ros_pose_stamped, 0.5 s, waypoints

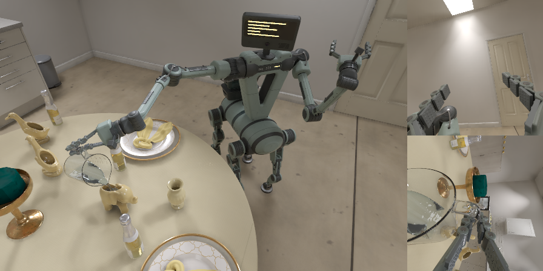R 446 -984 254, 3 -96 -26, -27 -26 93, 9. L 380 219 475, -73 59 34, 64 76 6, 116. Camera 1234 -762 876, -73 25 -64, 33 95 0
right_pose: {position: {x: 0.4462, y: -0.9840, z: 0.2538}, orientation: {x: 0.788, y: -0.101, z: 0.094, w: 0.600}}
right_gripper: {position: 0.0087}
left_pose: {position: {x: 0.3796, y: 0.2191, z: 0.4753}, orientation: {x: -0.174, y: -0.546, z: -0.296, w: 0.764}}
left_gripper: {position: 0.1160}

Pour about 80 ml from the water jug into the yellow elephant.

right_pose: {position: {x: 0.4343, y: -0.9945, z: 0.2398}, orientation: {x: 0.808, y: -0.132, z: 0.126, w: 0.560}}
right_gripper: {position: 0.0000}
left_pose: {position: {x: 0.3795, y: 0.2191, z: 0.4753}, orientation: {x: -0.175, y: -0.546, z: -0.296, w: 0.764}}
